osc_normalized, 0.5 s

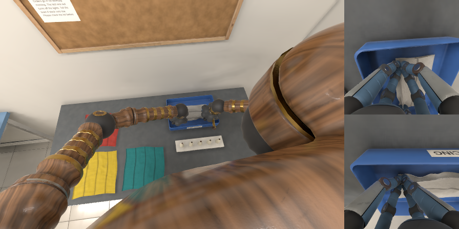R 395 -477 852, 24 -10 -97, 89 41 18, 2, tips 0 -9 181, 10 -1 184, -1 13 184, -10 2 184. L 471 -277 851, 24 -10 -97, 90 40 18, 0, tips 0 9 181, 10 -2 182, -1 -11 184, -10 -1 180. Base. Head -28 64. Camera 90 -34 1860, 38 -20 -90, -46 -89 0

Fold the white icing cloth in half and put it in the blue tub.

[-0.004, 0.001, -0.004, 0.000, 0.000, 0.000, 0.57, 0.000, -0.202, 0.023, 0.235, 0.002, 0.024, 0.001, 0.221, 0.034, -0.224, -0.002, 0.026, 0.000, 0.000, 0.000, 0.000, 0.000, 0.000, 0.57, 0.000, 0.190, 0.017, 0.213, -0.004, 0.034, 0.001, -0.222, 0.026, -0.209, 0.003, 0.035, 0.000, 0.000, 0.000, 0.000, 0.000]
